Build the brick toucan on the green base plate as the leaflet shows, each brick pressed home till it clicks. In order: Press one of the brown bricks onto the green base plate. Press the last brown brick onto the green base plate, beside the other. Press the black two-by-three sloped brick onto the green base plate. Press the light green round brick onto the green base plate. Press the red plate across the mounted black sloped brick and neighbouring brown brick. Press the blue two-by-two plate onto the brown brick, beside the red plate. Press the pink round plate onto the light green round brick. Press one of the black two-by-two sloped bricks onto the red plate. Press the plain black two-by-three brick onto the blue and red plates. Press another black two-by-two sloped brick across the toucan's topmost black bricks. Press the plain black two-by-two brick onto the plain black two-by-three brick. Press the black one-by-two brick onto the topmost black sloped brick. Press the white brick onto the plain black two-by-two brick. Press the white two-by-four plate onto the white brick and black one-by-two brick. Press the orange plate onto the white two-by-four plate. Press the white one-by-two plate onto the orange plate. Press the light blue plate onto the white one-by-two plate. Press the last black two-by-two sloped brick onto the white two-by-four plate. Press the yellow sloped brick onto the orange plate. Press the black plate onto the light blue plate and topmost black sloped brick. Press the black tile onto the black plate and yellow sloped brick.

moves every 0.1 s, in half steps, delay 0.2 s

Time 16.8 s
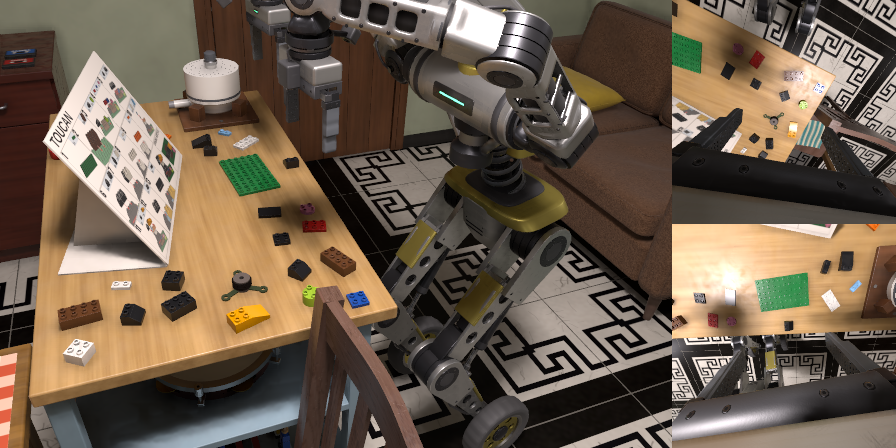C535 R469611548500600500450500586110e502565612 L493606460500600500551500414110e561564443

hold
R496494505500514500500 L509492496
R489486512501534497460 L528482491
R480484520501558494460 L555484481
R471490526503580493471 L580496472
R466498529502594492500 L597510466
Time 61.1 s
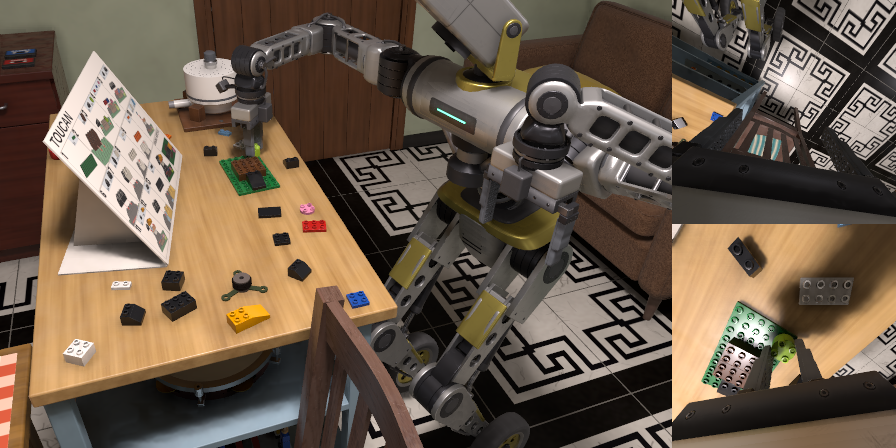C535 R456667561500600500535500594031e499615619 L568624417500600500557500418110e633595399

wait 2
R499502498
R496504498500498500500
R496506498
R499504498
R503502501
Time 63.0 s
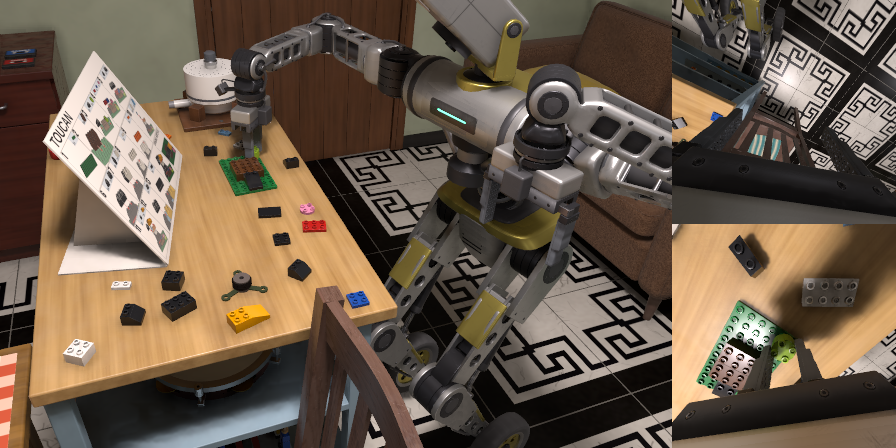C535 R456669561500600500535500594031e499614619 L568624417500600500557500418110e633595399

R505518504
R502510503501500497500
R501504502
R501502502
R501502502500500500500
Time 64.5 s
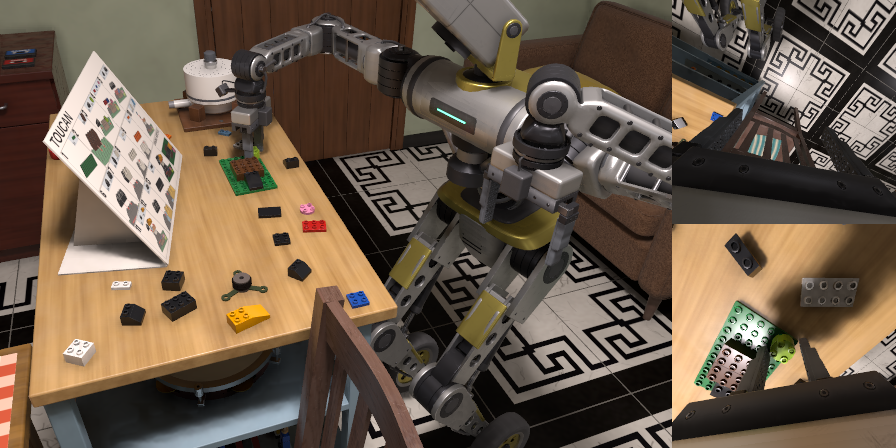C535 R456669561500600500535500594042e499614619 L568624417500600500557500418110e633595399

R534452428500490500500
R547468403500484500500
R555484393500482500500e431484442 Le500500500
R557496389500480500500e428478430
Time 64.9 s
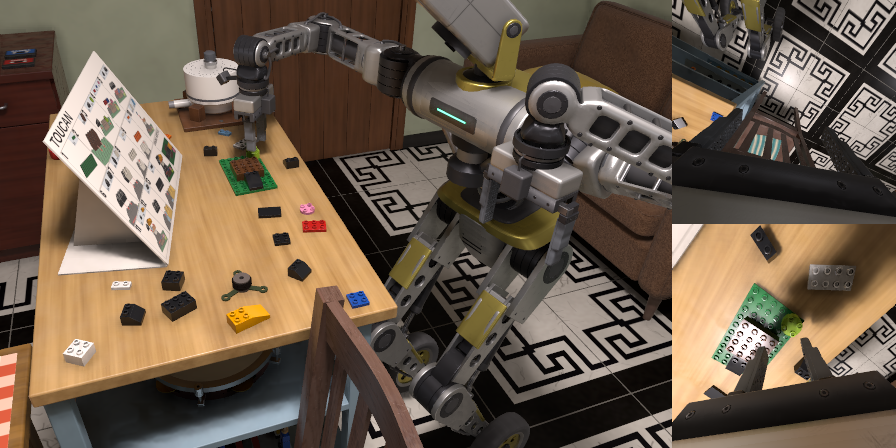C535 R460658553500600500531500595046e494614616 L568624417500600500557500418110e633595399

R555498390500478500500e427476414
R557502389501476497500e429482405
R557502389499476498500e436480391
R557502389497478499500e447482384
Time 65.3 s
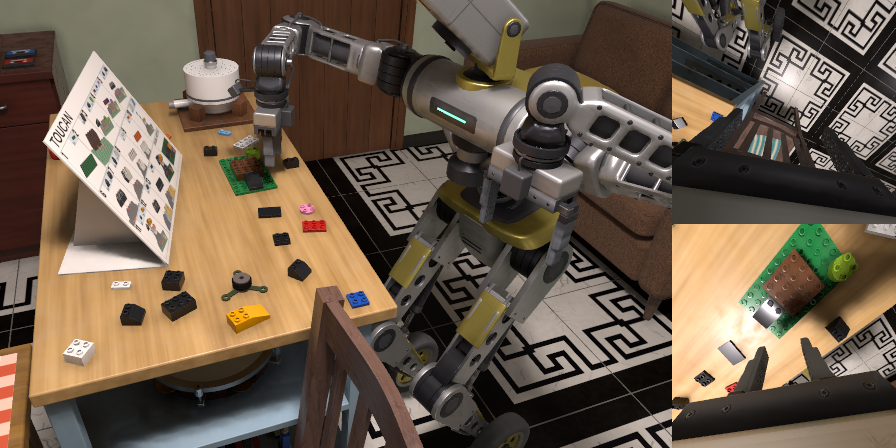C535 R472656529499600501517499599046e479610600 L568624417500600500557500418110e633595399

R555504390497480499500e458482380
R551512398499482498500e469492382
R543520412500486500500
R530526440498492501500
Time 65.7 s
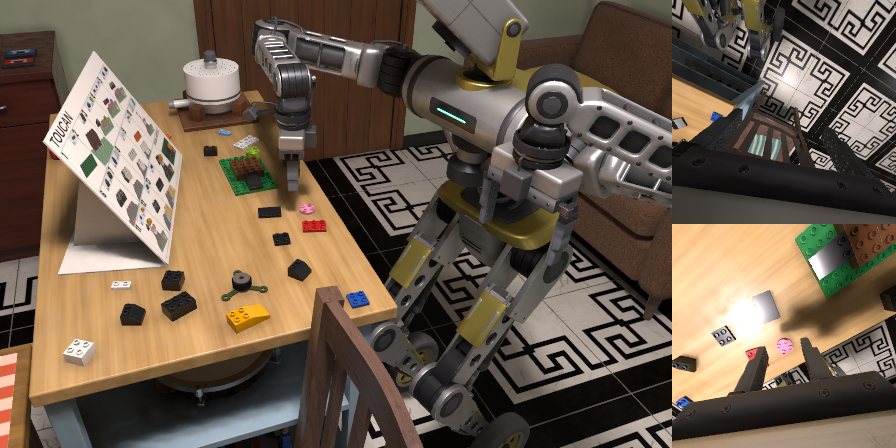C535 R486657502500600500498500600046e465605568 L568624417500600500557500418110e633595399

R516528466497496499500
R506516484
R502506496500498500500
hold
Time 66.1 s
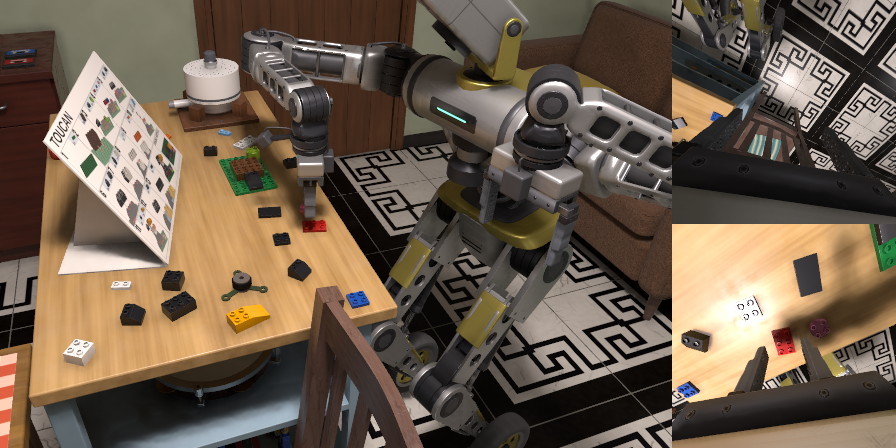C535 R492662491500600500492500600046e464607557 L568624417500600500557500418110e633595399

R498500501
R498502501
R499518503
R500536504500502500500
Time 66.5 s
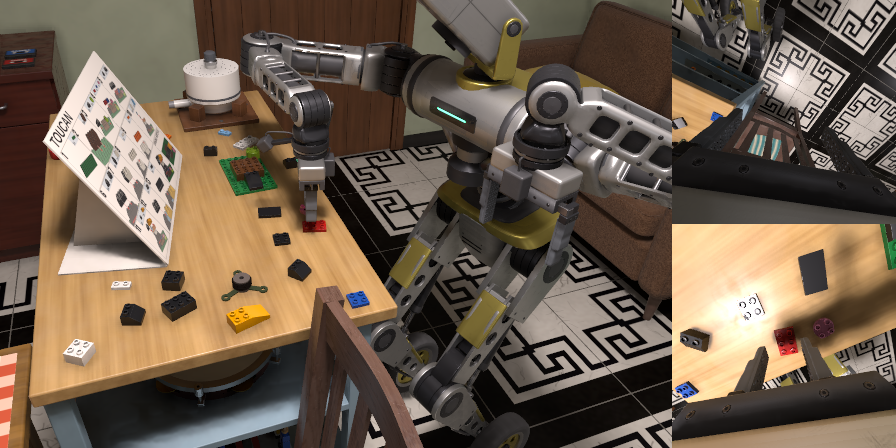C535 R492663491500600500492500600046e464607557 L568624417500600500557500418110e633595399

R499538503
R500530500
R500516500
R500506500
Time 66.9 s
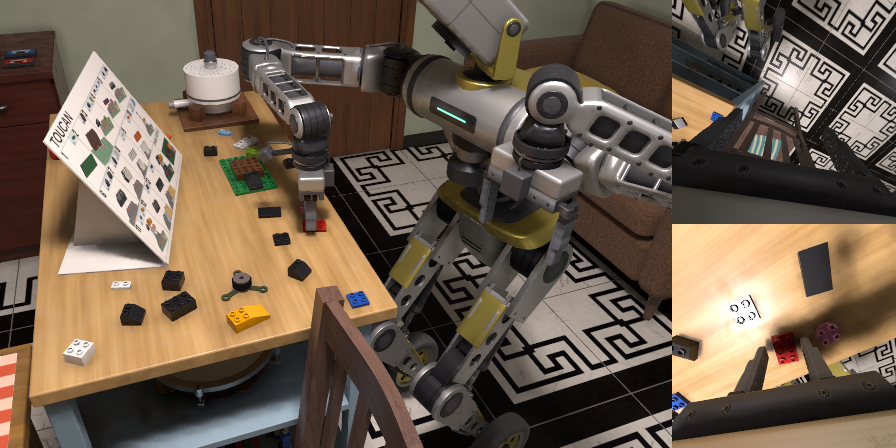C535 R492669491500600500493500600046e463610557 L568624417500600500557500418110e633595399

hold
hold
R500500500500500500467
hold
hold
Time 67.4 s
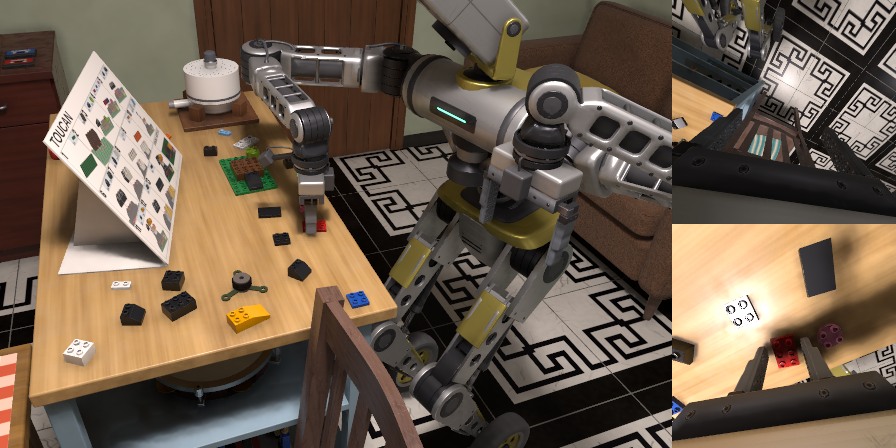C535 R492671491500600500493500600046e463611557 L568624417500600500557500418110e633595399

hold
hold
hold
R498478504500502500500
R492458513500508500500
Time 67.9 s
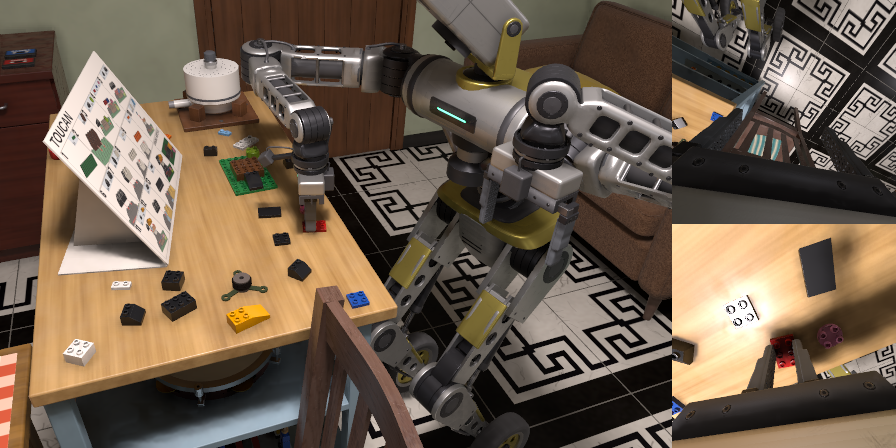C535 R492671491500600500493500600025e463611557 L568624417500600500557500418110e633595399

R472454537500522500500
R453462564500540500500
R441472581499556498500e522488600
R435480587500566500500
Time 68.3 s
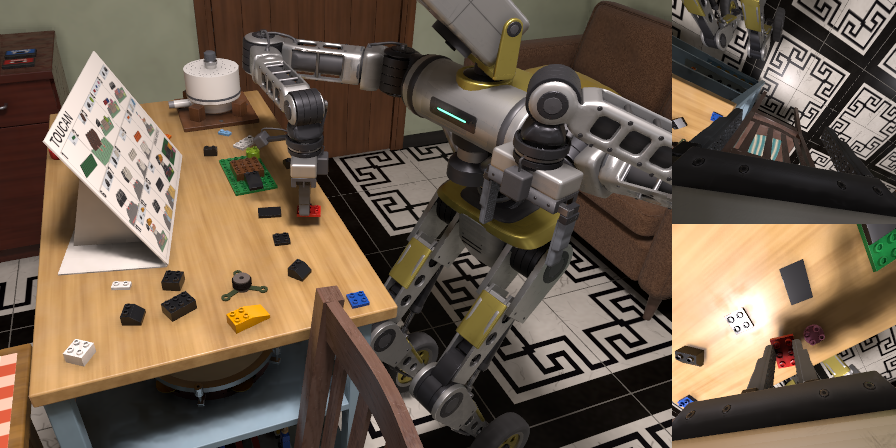C535 R487663497500600500505500600025e464608563 L568624417500600500557500418110e633595399

R433486591500574500500
R433490591500576500500
R433494591502574499500
R433498588503570501500
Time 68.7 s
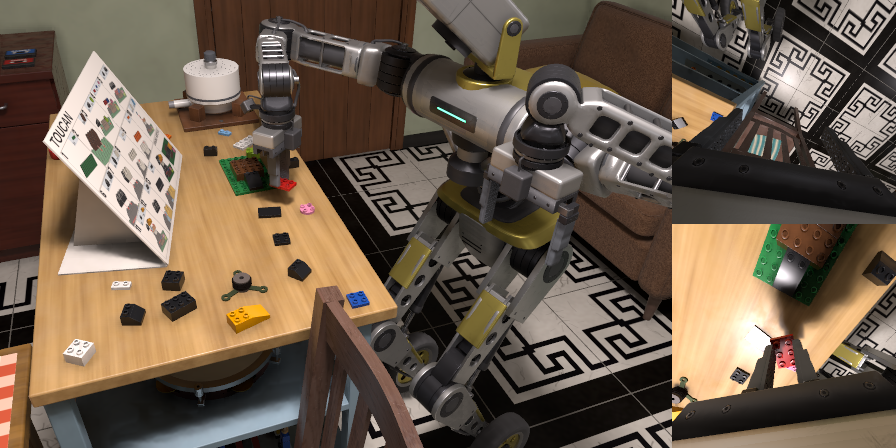C535 R473659516500600499553501585025e470608586 L568624417500600500557500418110e633595399

R441504581501558502500
R449512569501544502500
R466520546500528500500
R480522525500516500500
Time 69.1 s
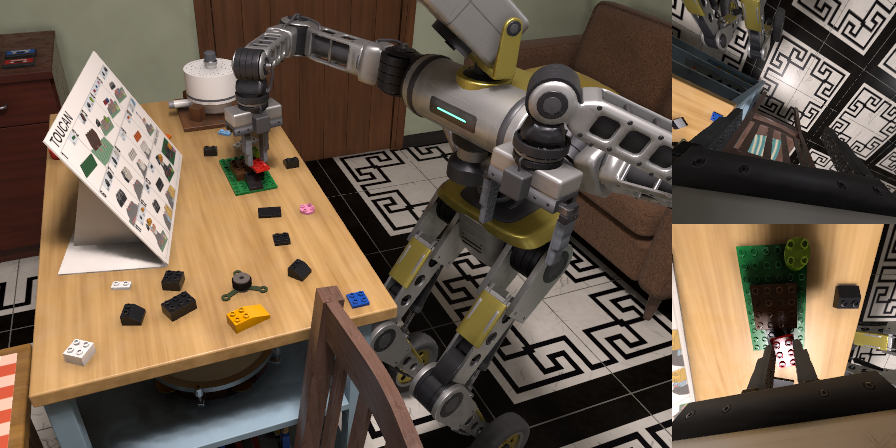C535 R460659535500600499587500550025e480611602 L568624417500600500557500418110e633595399

R492514510
R499504503501502502500
hold
R500500500
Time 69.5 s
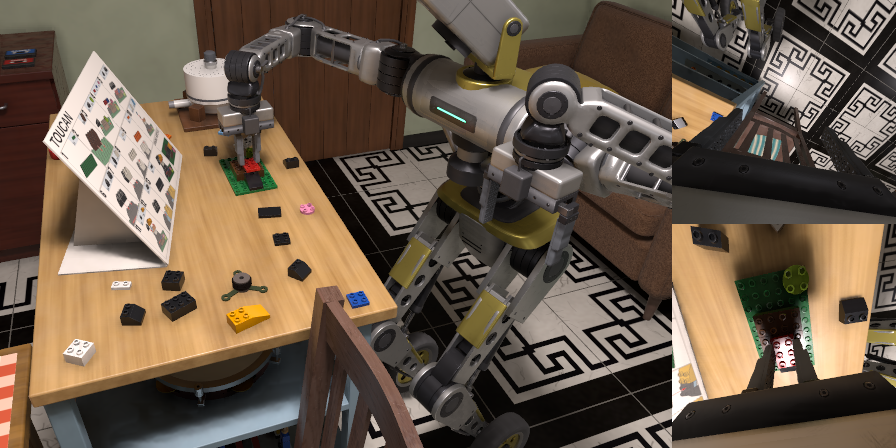C535 R456662540500600500592500540025e484612606 L568624417500600500557500418110e633595399

hold
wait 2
R501498497510504515500
R500496496517508530500
R500498496512506523500
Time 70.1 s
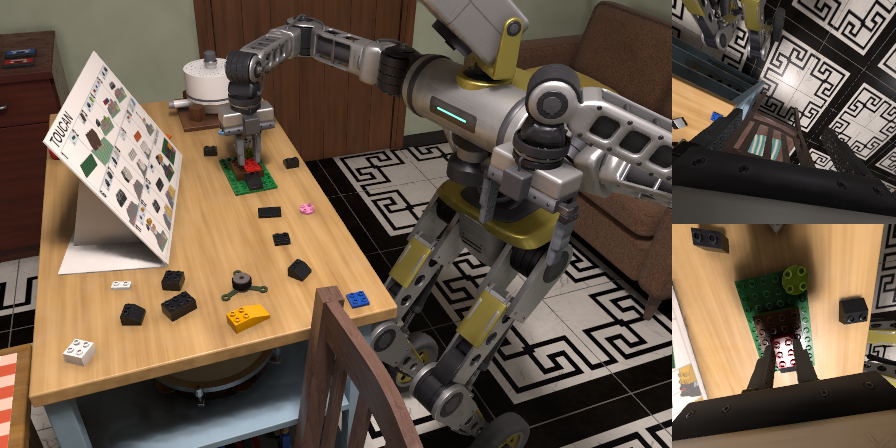C535 R456662540495600503592503539025e483612606 L568624417500600500557500418110e633595399

R499504498505502508500
R497506499
R496502498
R496500500
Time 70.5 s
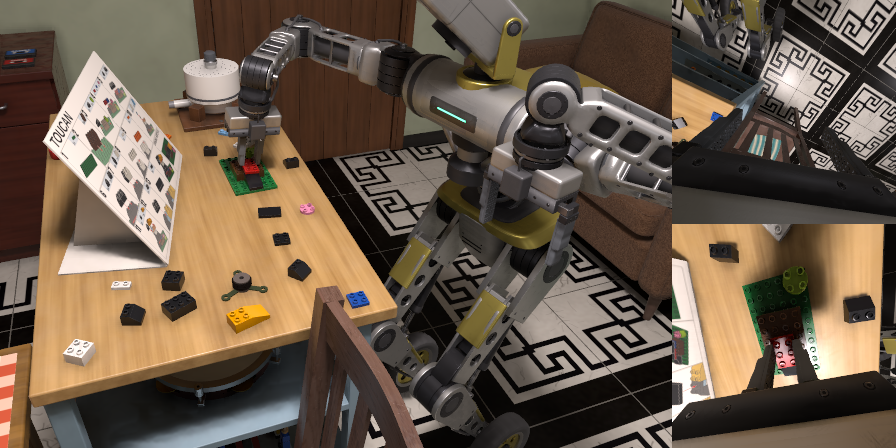C535 R456663539485598509592511537025e481612604 L568624417500600500557500418110e633595399

R496502505499500498500
R499504506496500493500
R499504503492500488500
R498506501490500480500
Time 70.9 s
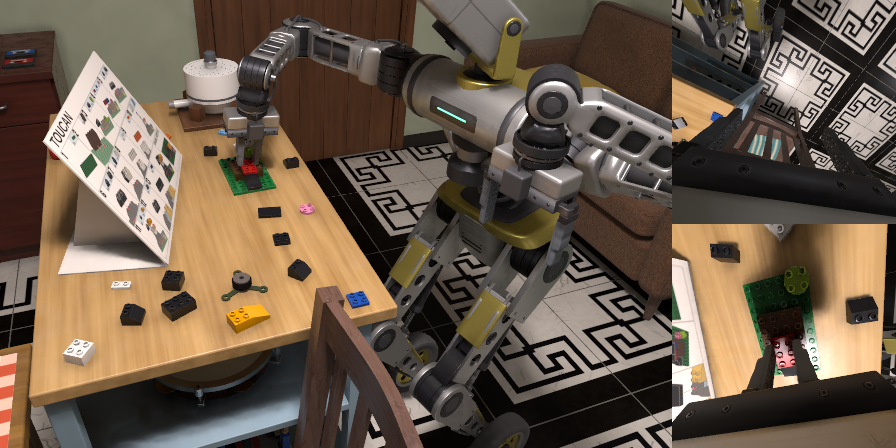C535 R455663539486599508592510537025e482612604 L568624417500600500557500418110e633595399

R500510500489500479500
R501522502494500487500
R503530505501500494500
R503530505
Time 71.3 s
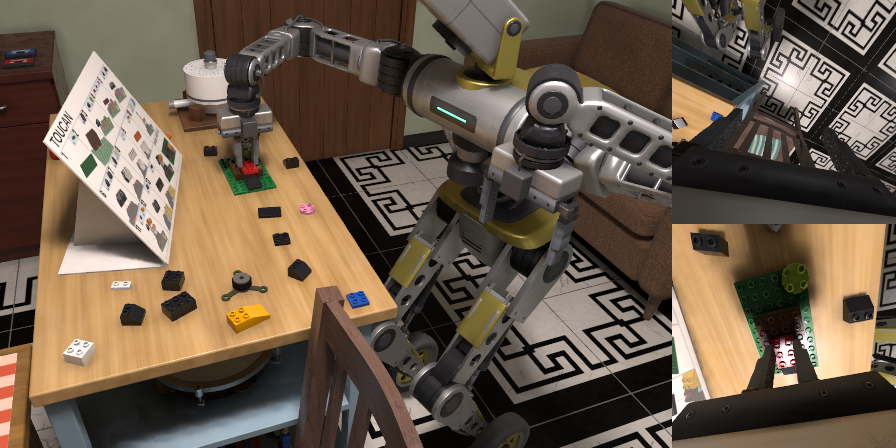C535 R455664540499600501593501536025e483612606 L568624417500600500557500418110e633595399

R503524505
R502514503501500497500
R501504502499500498500
R501502502
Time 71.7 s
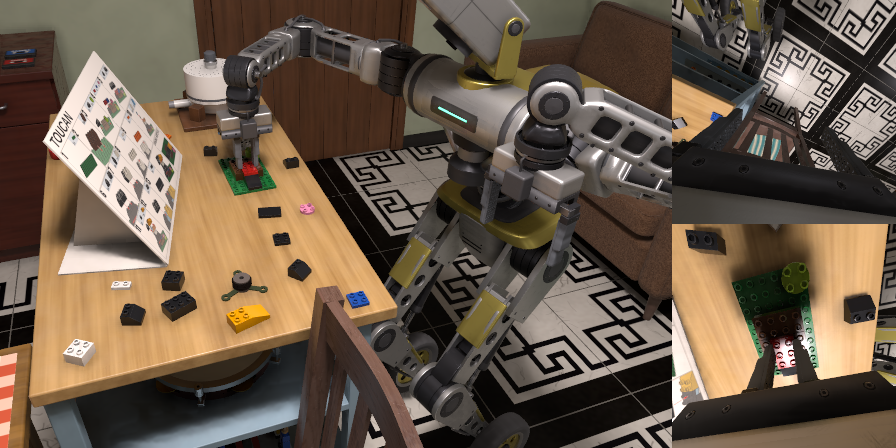C535 R455665540500600501593500536025e483613606 L568624417500600500557500418110e633595399

hold
R502502499
hold
R502502499500500500511
hold
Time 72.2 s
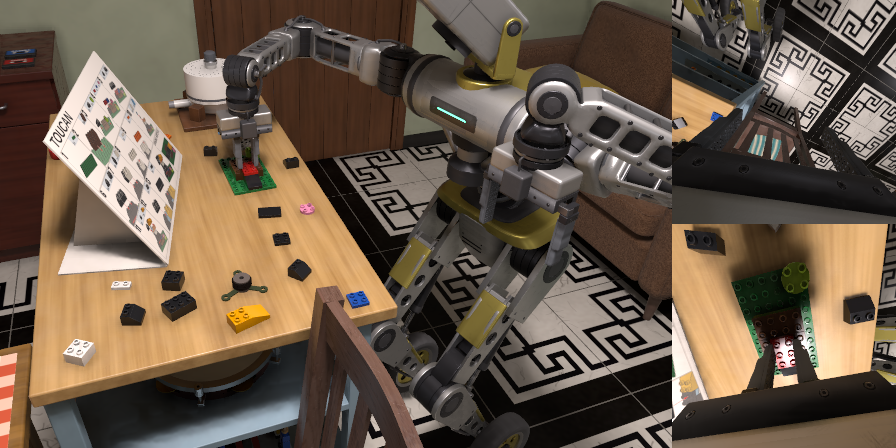C535 R455665540500600500593500536025e483613606 L568624417500600500557500418110e633595399

R500502500
hold
R500496500
R502476496
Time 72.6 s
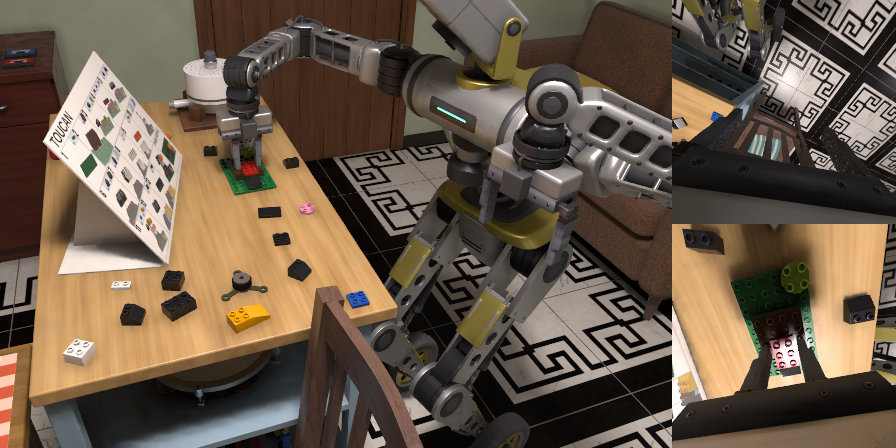C535 R455665540500600500593500536036e483613606 L568624417500600500557500418110e633595399

R507458486500504500510
R524458453500516500500e476482470
R544468421500526500500e460478450
R554480403500534500500e450478427
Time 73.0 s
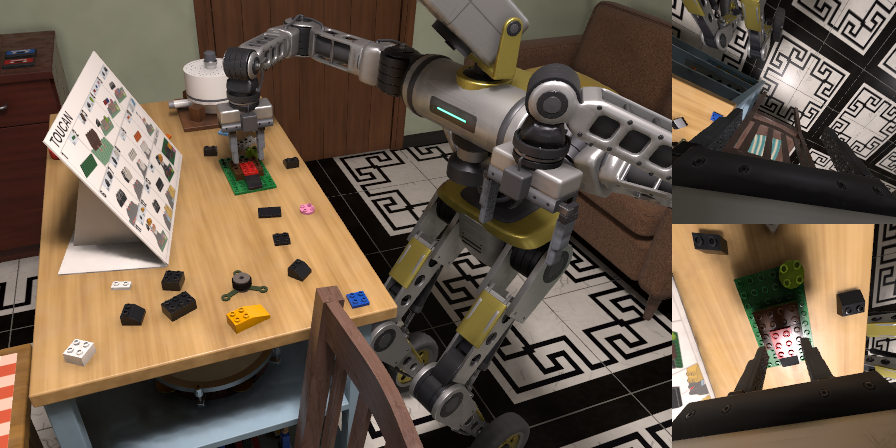C535 R456659537500600500594500533046e482612605 L568624417500600500557500418110e633595399

R558492398500542500500e450480416
R560498394500548500500e452476405
R560500394500552500500
R560502394497556499500
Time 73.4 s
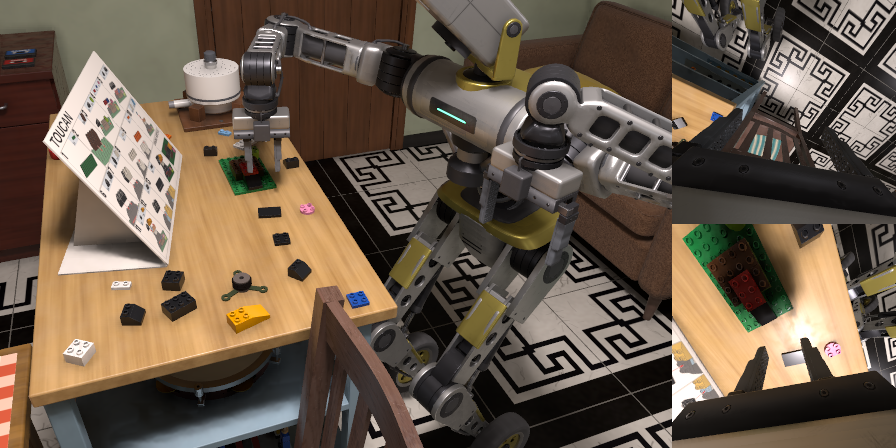C535 R468655516500600501600500506046e472607590 L568624417500600500557500418110e633595399

R558502395497558499500
R558502395499558498500
R560502394500560500500
R560502394498560501500e508480380
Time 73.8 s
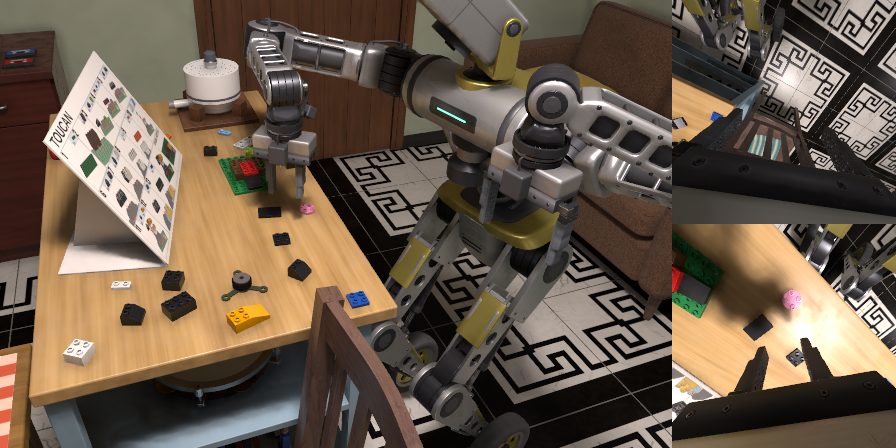C535 R481656493500600500594500466046e465603566 L568624417500600500557500418110e633595399

R558502395498558501500
R558500395498556501500
R560502394497554499500
R561504396499550498500
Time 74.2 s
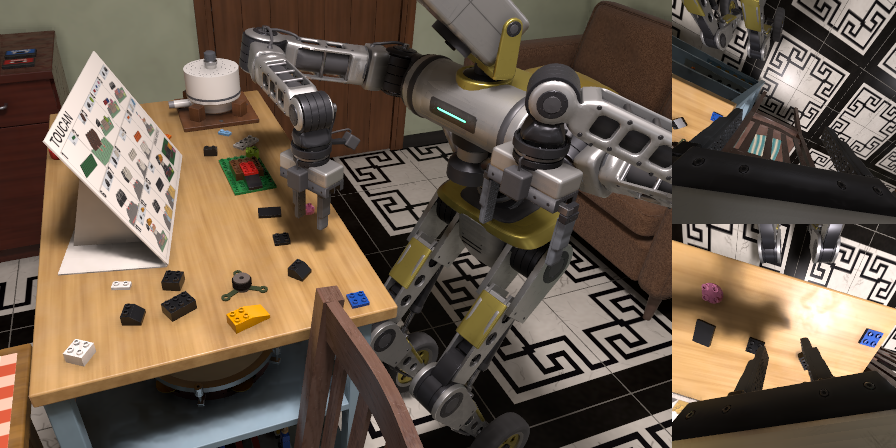C535 R494656470500600501570501429046e466600540 L568624417500600500557500418110e633595399

R558508398500546500500
R552514404498538501500
R547520417498530501500
R532526443497520499500
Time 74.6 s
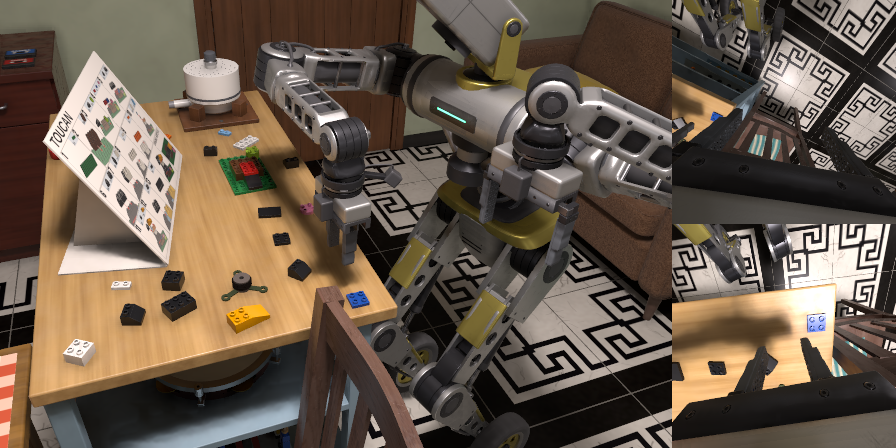C535 R507657448500600501540501409046e476599516 L568624417500600500557500418110e633595399

R517526467497512499500
R503516486498506501500
hold
hold
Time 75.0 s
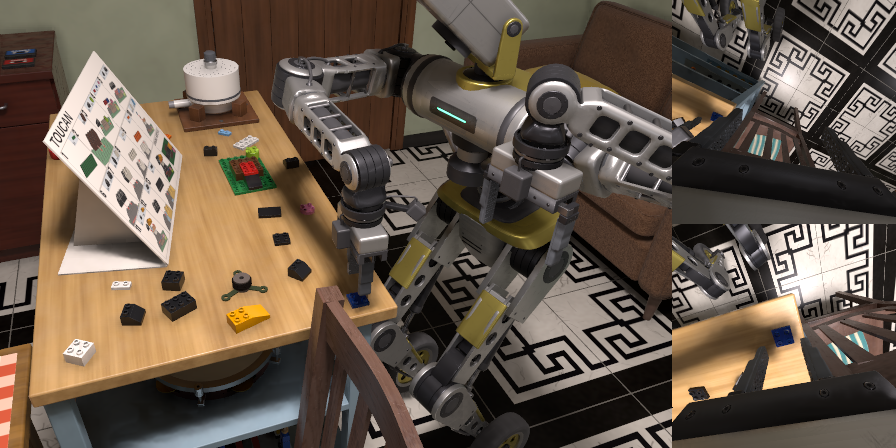C535 R514662437500600500528500404046e486602504 L568624417500600500557500418110e633595399

hold
hold
R499520503500494500500
R499538506500490500500
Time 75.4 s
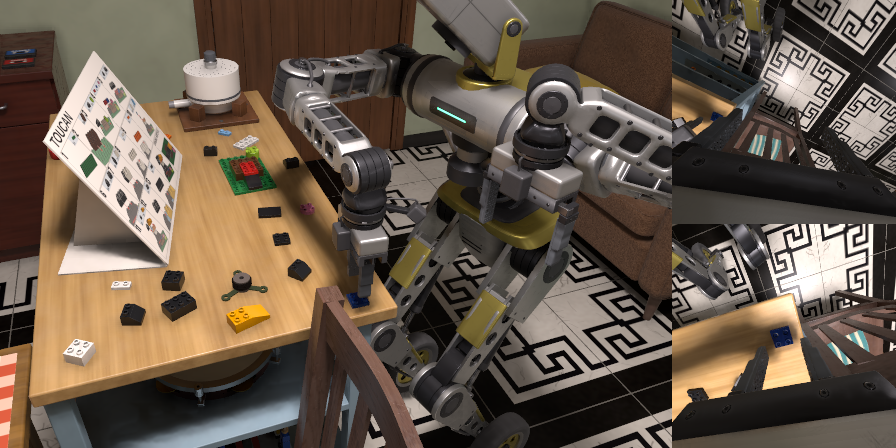C535 R514663437500600500527500404046e486602503 L568624417500600500557500418110e633595399

R500540504
R501530502500496500500
R501518502
hold
